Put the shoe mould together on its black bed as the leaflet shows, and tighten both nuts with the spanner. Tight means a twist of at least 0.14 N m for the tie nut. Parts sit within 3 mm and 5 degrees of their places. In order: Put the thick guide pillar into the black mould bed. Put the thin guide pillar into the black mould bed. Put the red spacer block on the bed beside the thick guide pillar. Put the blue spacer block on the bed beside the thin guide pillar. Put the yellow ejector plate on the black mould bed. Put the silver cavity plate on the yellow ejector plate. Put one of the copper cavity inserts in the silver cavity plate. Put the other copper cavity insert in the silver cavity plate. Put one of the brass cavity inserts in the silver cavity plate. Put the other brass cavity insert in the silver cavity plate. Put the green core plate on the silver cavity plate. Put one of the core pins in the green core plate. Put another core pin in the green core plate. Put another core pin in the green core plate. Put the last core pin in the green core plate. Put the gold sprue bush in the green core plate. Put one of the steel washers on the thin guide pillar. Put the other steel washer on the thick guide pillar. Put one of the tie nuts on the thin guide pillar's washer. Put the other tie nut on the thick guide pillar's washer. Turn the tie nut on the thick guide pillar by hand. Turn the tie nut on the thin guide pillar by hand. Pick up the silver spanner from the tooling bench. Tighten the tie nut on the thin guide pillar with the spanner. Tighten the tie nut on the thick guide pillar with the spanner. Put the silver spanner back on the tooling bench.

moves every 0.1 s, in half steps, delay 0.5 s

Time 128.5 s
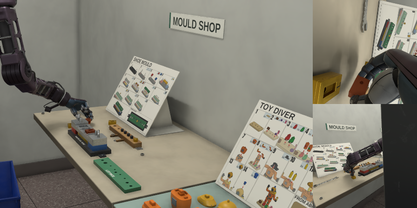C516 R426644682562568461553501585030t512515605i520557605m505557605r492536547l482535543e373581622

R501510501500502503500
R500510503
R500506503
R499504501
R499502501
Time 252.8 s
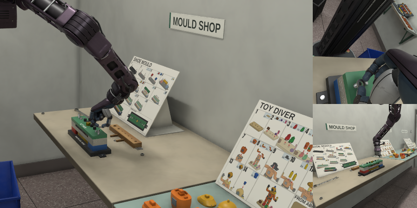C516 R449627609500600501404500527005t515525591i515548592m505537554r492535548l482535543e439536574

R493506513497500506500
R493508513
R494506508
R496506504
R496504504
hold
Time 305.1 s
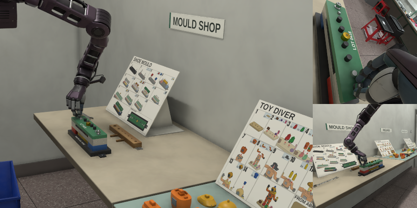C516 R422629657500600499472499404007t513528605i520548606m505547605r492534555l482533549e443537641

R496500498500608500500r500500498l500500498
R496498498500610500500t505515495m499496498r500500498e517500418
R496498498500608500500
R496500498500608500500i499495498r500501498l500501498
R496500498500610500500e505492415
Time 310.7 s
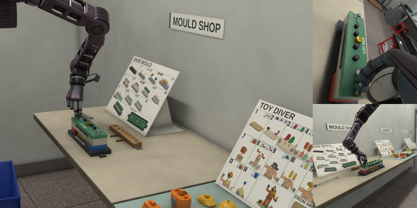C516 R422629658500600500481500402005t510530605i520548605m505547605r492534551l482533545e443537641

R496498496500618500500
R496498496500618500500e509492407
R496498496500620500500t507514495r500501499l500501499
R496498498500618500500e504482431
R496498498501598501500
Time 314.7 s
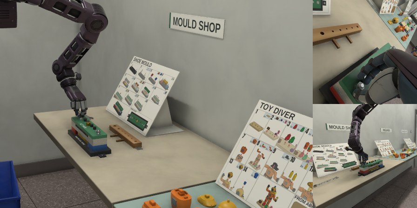C516 R422629657501600500572500430013t513526605i520552605m505552605r491533555l482532550e438533654

Rt500505499i499498499m500500499
Rt501510497i498496498m500498498r500501499l500501499
Ri499495498r500500497l501500498
R497500500499512501500t501508498m500497498
R500500500499538501500i499495498r500500498l501500498
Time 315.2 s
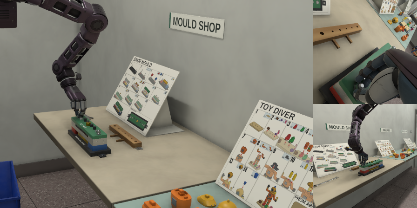C516 R423629657501600500572500430010t513525605i520547606m505547605r491533555l482532550e438533654

R500500500497570500500m500496499r500500498l501500498
R500500500499596499500t501508498r500500498
R499500499500610500500t502510498r500500498l500500498e520512460
R499500499500614500500t502511497i499494498m500495498r500500498l500500498
R497500500500616500500t503511497r500500498
R497500500501616499500r500501498l500501498e523510437
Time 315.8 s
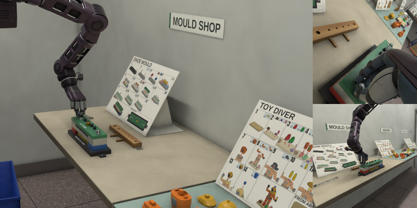C516 R423629657500600499558500419007t512527604i520547605m505547604r492534552l483533547e439534651

R499500499500616497500
R500500500499616499500
R499500499500618500500e522502416
R499500499501616499500r500501499l500501499
R497500500501618499500
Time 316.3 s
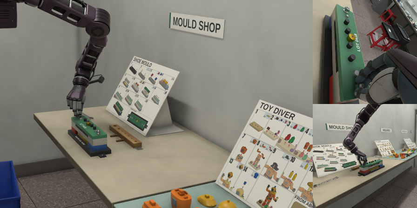C516 R422629657499600499463499407006t512528604i520546605m505547605r492533549l482533545e444537638

R497500500500618500500e509492407
R500498500500618500500
R500500500501618499500
R497498500501594499500m499494497r500501499e504480455
R497498500503552500500t501510497i497492497m499493497
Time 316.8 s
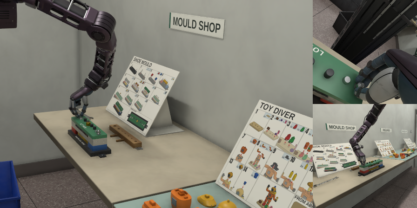C516 R422629657500600499401500486006t512528604i521546605m505547605r492535548l482534543e449538616

hold
R497498500500502500500
hold
hold
R499498501500490500500t500508498i499493498m500495498
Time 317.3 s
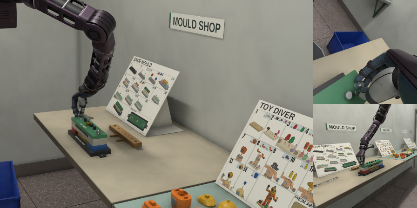C516 R422629657500600500430500572006t513529604i521547605m505548605r492536547l482535543e450534602

R499496501500480500500t500503499i500497499m500498499
R497494500500466500500t500499500i500501500m500501500
R497494500500452500500t500497500i500503500m500503500
R497496500500422500500t500495500i499504500m500505500e500508541
R497498500500398500500t500497500
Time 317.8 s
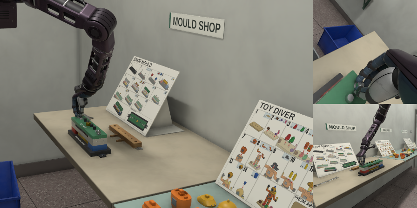C516 R422629657499600500431500572005t514529604i520547606m504547605r492536547l482535543e450534602

R499498501500386500500t500499500e497508585
R499500501500382500500t499500500i500503500m500502500r500499501l500498502
R500500500499382499500m501502500r500498505l500499504e487504597
R500500500499382499500r500499504
R500498500499380499500r499501504l500500502e480492590
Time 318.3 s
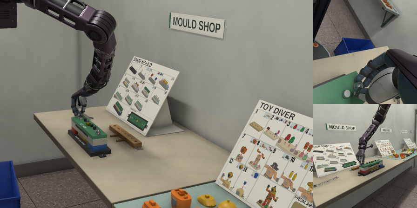C516 R422629657499600500406499534013t514525604i520551606m504551605r492536547l482535543e450537609

R499500501500382500500r500500504l500500501
R499500501500382500500r500499504l500500501
R499500501499382499500e475488567
R499502501500382497500l500500501
R499504501500382500500r500500501l500500501
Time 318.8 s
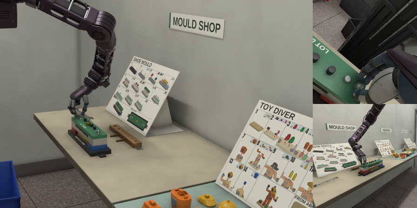C516 R422628657499600500424499435017t513525604i520554606m505554605r492534551l482533546e446537632

R496504501500384500500l501499503
R497502500500392500500e479486542
R496500501500432500500
R499500501500472500500
R499500501
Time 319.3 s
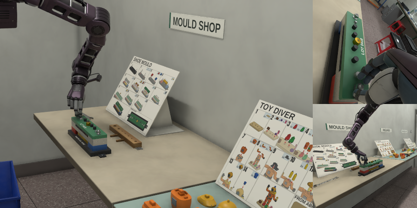C516 R423629657500600499520499402017t513525604i520554606m505554605r492534555l481533547e440535648

hold
hold
Rt500504500i500493499m500496500
hold
Rt500504500i500494500m500495500
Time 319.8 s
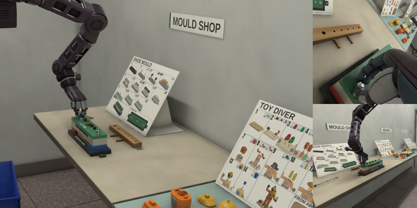C516 R423629658500600499574499433017t513525604i520554606m505553605r492534556l482532550e438533654

Rt500499500i500495500m500495500
Ri500495500m501500500
Ri500494500m500501500
Rt500507498i500499499m500498498r500500499
Rt501511497i499497498m499495498r500500497l500500498
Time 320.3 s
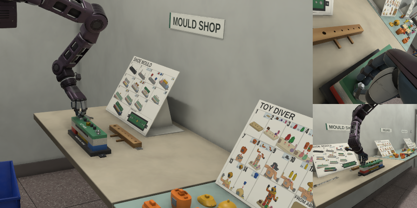C516 R423629658500600499574499433010t513527605i520549605m505550605r492534556l482532550e438533654

R497500500500516500500t500507499i499499499m500496499
R497500500500542500500t500507499i499498499l501500498
R499500499501570499500t500507498i499497498m500495498r500500498l501500498
R499500499501594499500t501508498i499496498r500500498
R499500499499608499500t501509497r500500498l500500498
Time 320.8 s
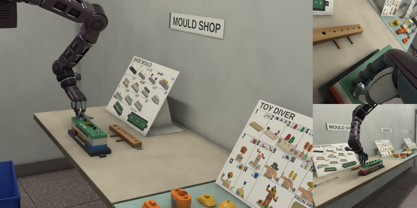C516 R423629658500600499574499432008t513527604i520545606m506549605r492534555l482532550e438533654

R497500500500614500500t501510497m499494498r500500498l500500498
R497500500500614500500t502511497m499493497r500500498e521510450
R497498500500612500500i499496499r500500498l500501498
R497498500500612500500r500501498
R497500500501614499500e522506427
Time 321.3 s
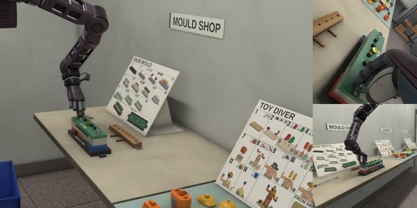C516 R423629657500600499527499404007t512528604i520545605m506549605r492534552l483532547e441536647

R497500500501614499500
R497498500500612500500
R497500500500612500500t500510497i498495498r499501499l500501499e514498413
R496500501500612500500
R497498503501612499500
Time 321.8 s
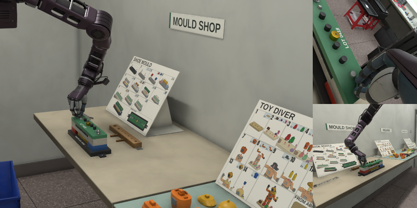C516 R422629657500600499431499427006t513529604i520545605m505549605r492534549l482533544e446538631

R499500501500612497500e502484424
R499498501501588499500
R499498501503544500500
hold
R500500503500500500500m500491496r500501499
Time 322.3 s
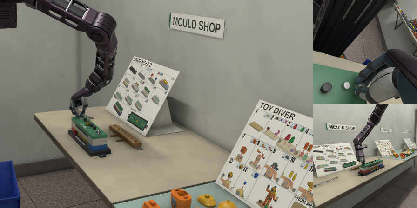C516 R422630657499600499402500521006t513529604i520545605m505549605r491535548l482534543e449538608

hold
hold
R499498501501490499500t500507497i499496498m499494497
R499496501501480499500t500503499i500499499m499498499
R499494501499464499500t500499500i500501500m500501500
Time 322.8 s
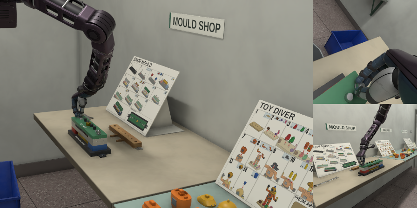C516 R422629657499600500425500566006t513529604i520546605m505549606r491535547l482534543e449536602

R499494501499446499500t500497500i500503500m500503500
R499498501500420500500t500494500i500505500m500505500e503506552
R497500500500398500500t500496500
R499498501500386500500i500505500r500500501l500500501
R499498501500384500500r500499503l500499503e490504592
